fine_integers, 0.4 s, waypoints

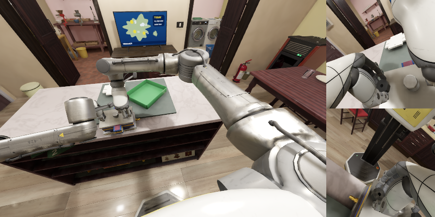R 578 31 125, 15 0 -99, -98 12 -15, 25, tips 15 29 134, 25 71 135, 6 69 134, -12 46 60. L 590 167 125, 16 -2 -99, -94 -32 -14, 25, tips 15 -29 134, 27 -70 135, 6 -70 134, -11 -47 60. Base. Head -19 46. Camera 135 -22 570, 66 -22 -72, -32 -95 0
57837,3095,12496,-20098,22646,-1559,2496,1504,2898,13383,2544,7110,13491,633,6917,13429,-1155,4642,5998,58995,16696,12514,-24807,17895,-2147,2510,1503,-2889,13372,2669,-7050,13518,558,-6989,13439,-1086,-4694,6002,0,0,0,-3253,7980

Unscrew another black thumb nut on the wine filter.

57730,2949,12417,-20243,22504,-1615,1263,1504,3000,13383,2572,7082,13500,641,6935,13433,-1156,4622,6019,58742,16570,12514,-24787,17913,-2101,1270,1501,-2979,13334,2584,-6970,13475,571,-6944,13421,-1084,-4635,6037,-22,-8,-3,-3240,7979
